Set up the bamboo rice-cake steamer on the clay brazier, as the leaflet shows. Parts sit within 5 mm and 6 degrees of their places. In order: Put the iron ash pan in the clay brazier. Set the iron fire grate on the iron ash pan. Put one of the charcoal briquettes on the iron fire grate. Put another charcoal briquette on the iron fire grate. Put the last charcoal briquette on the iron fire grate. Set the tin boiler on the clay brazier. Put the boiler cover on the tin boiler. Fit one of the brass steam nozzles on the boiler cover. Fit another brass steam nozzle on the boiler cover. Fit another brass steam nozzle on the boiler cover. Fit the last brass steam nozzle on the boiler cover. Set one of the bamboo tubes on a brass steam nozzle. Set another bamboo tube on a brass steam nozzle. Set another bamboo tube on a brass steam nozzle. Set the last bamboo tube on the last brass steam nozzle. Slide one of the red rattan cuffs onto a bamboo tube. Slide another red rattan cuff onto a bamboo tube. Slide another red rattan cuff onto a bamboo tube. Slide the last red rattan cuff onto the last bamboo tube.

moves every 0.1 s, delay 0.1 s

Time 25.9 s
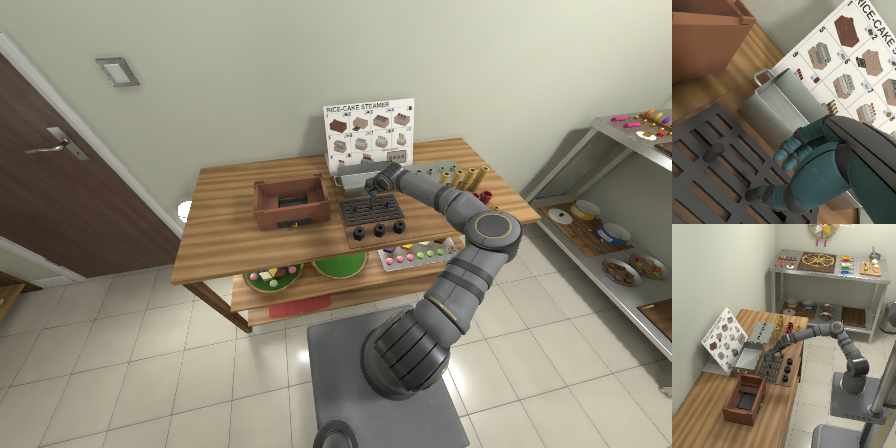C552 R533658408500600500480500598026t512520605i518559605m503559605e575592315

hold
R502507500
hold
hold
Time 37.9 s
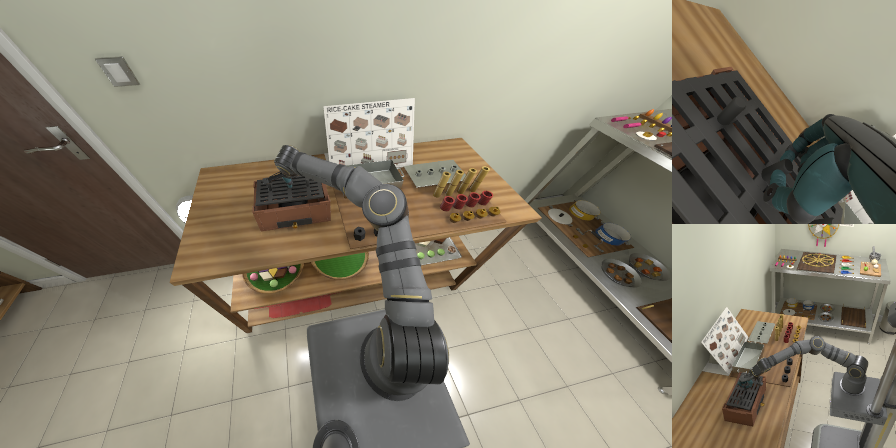C552 R456642409502600504470497595001t515530591i515550592m505538553e526591332

R502507497
R502505495
R502502493
R503500492
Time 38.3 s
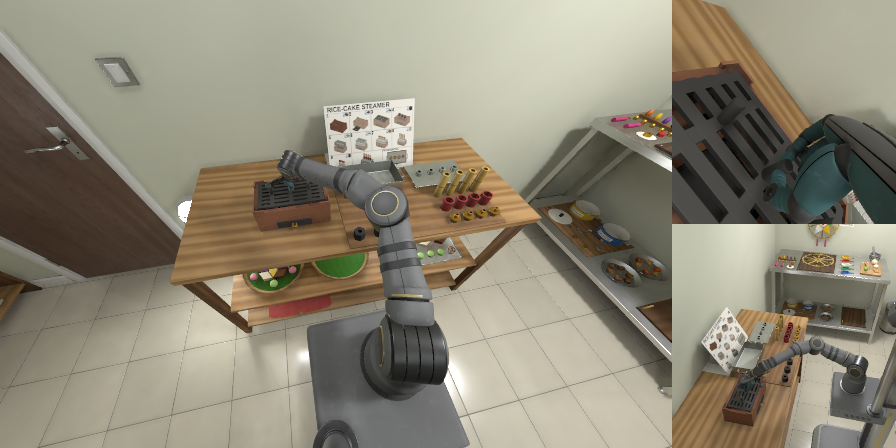C552 R457646408502600504468497595001t515530591i515550592m505538553e527593333

R502500494
R502501498t502519488i505481484
R500501503
R499501506
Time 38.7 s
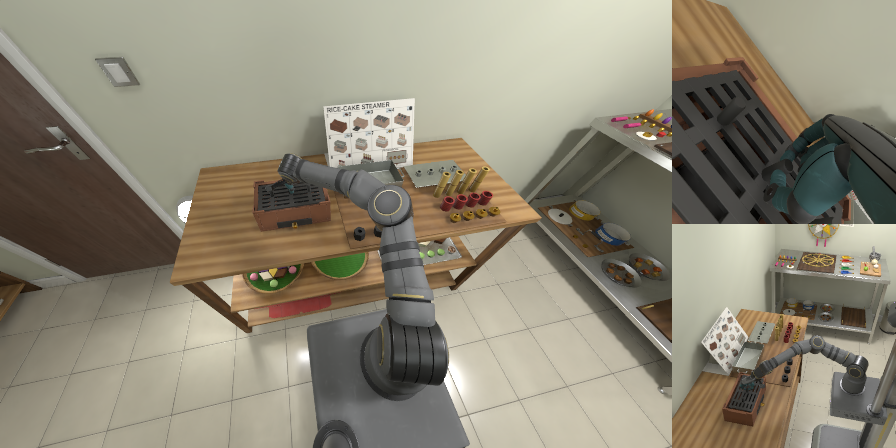C552 R457647407502600504468497595001t515530591i515550592m505538553e529592332

R499500509
R499500509
R500502506
R500503503
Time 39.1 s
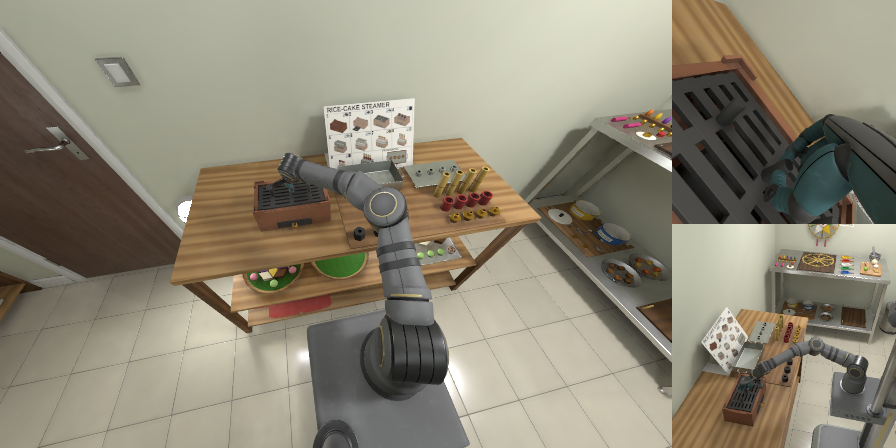C552 R457649409502600503468497595001t515530591i515550592m505538553e526594333

R501502501
hold
R501497499
hold
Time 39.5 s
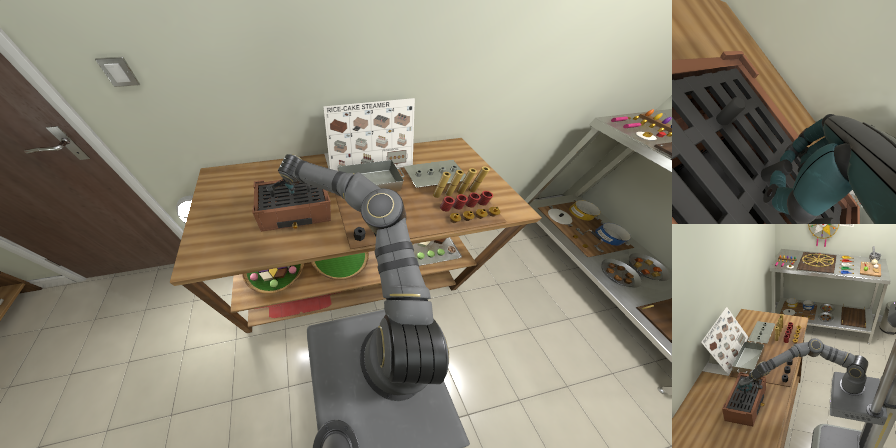C552 R456650410502600504468497595001t515530592i515550592m505538553e526595333

hold
R501504499
R501511499
R501519498
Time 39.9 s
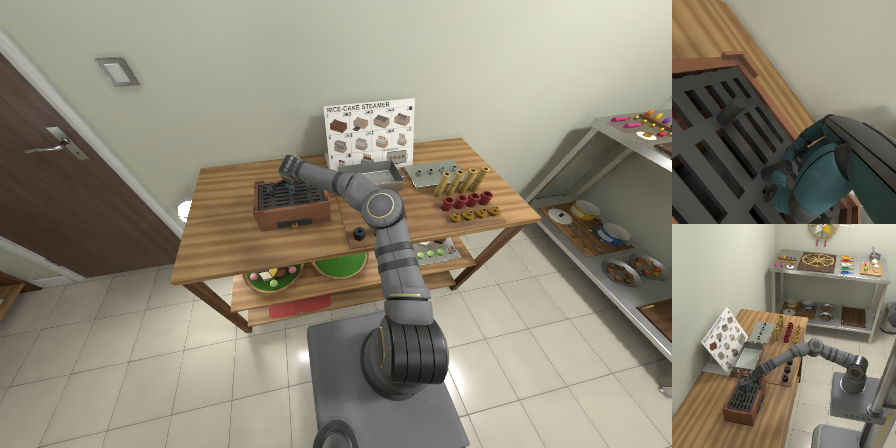C552 R456651410502600504468497595001t515530592i515550592m505538553e526595333

R501522498
R501522498
R501519498
R501511498
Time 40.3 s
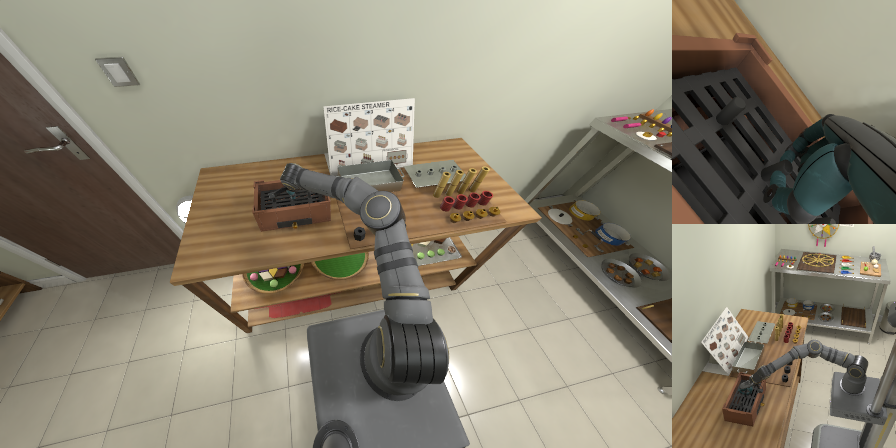C552 R457659410502600504468497595001t515530592i515550592m505538553e526598334

hold
hold
hold
R501499499t502515491i504485489
Rt500505498i501494497
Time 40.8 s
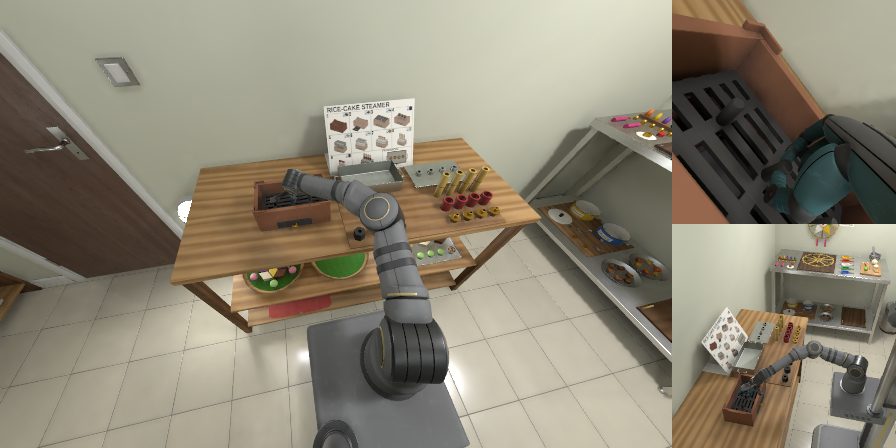C552 R456662410502600504468497595001t515530591i515550592m505538553e525599334

Rt500499500i500501500
Rt500498500
R501499500t500498500i500502500
Rt500498500i500502500
Rt500494499i499505499m500500501
Rt500492499i499507499m500499505
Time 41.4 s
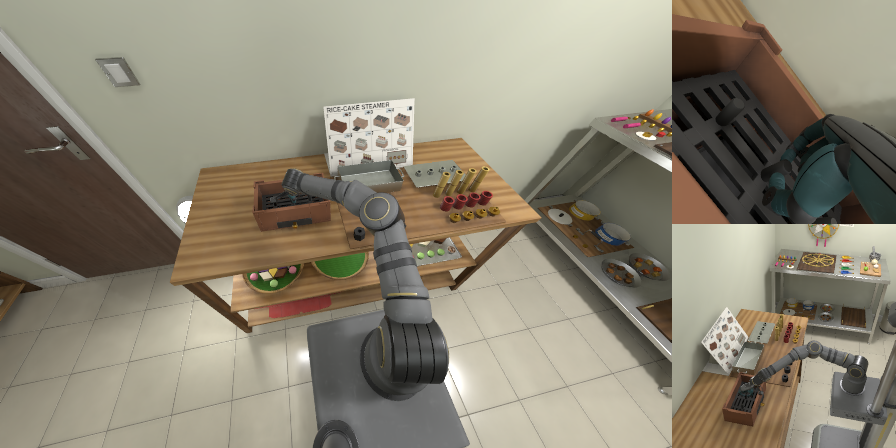C552 R456662410502600504468497595005t514528592i515553592m505538553e525599334

Rm500498506
Ri500503500m500499506
R500498500m500500505
R500488500e502499500
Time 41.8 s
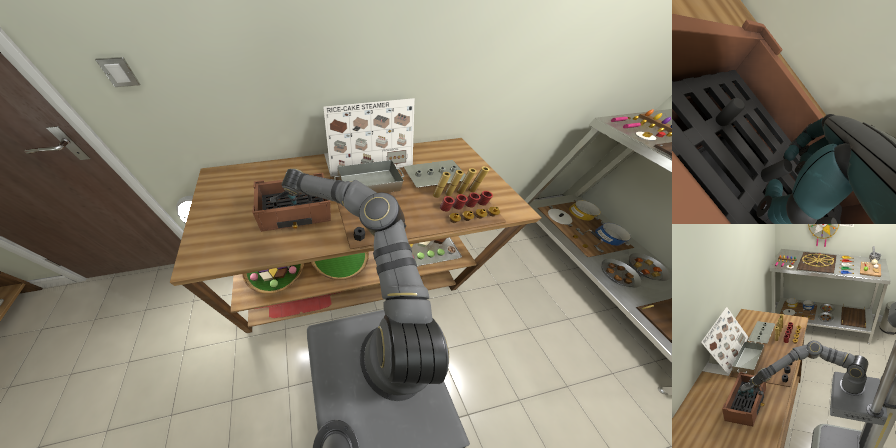C552 R456662410502600504468497595015t514520591i514559591m505536559e525599334

R501475499
R507461497500499501500
R514453494500497501500m500500501
R529456487500494501500
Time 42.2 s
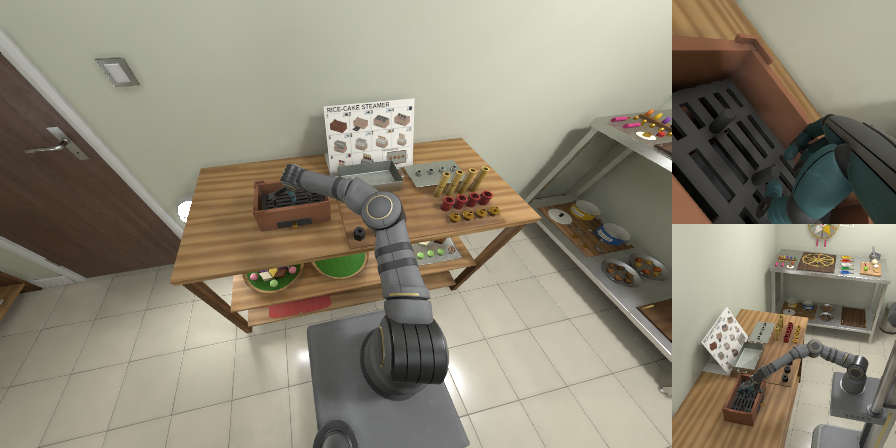C552 R457656409501600504468497595016t514520591i514559591m505537562e527597334

R544466480501492501500e555472487
R556479474501490501500e567475481
R562489470501489501500e571481475
R563495468500489501500
